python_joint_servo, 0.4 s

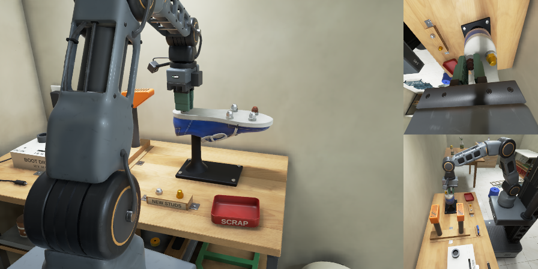R joints -10 21 90 0 69 97, 525 83 952, -1 0 -100, 100 5 -1, 15. Torso joints 385. Base. Camera -196 -277 1203, 85 36 -39, 39 -92 -1
arm.servo_j([-0.175, 0.368, 1.573, 0.001, 1.206, 1.700])
arm.gripper.move(0.015)
torso.move(0.385)
base.move(0.000, 0.000, 0.000)

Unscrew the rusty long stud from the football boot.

arm.servo_j([-0.176, 0.371, 1.569, 0.000, 1.212, 0.742])
arm.gripper.move(0.000)
